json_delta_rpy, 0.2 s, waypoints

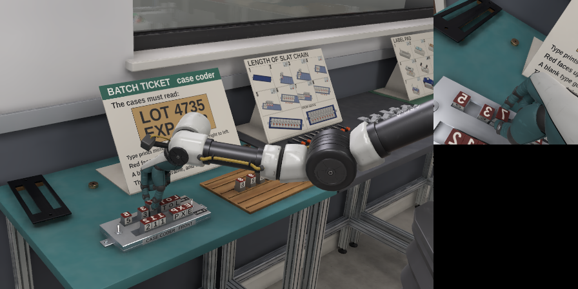R 655 -384 49, 7 21 -97, 71 -70 -11, 5, tips 15 33 124, 15 61 125, 6 45 63, -10 42 56, -22 41 51. Base. Camera 427 636 637, 7 -92 -38, -99 -9 5

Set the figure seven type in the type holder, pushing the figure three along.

{"arm": {"position": {"x": -1.9, "y": 3.6, "z": -4.8}, "rotation": {"roll": -3.4, "pitch": -3.5, "yaw": 0.1}, "grip": 0.00, "thumb": {"thumb_x": 2.0, "thumb_y": 19.8, "thumb_z": -7.3}, "index": {"index_x": 3.3, "index_y": -18.9, "index_z": -7.4}, "middle": {"middle_x": 0.0, "middle_y": 0.0, "middle_z": -0.1}, "ring": {"ring_x": -0.5, "ring_y": -0.5, "ring_z": 0.5}, "little": {"little_x": 0.7, "little_y": -0.9, "little_z": 0.7}}}
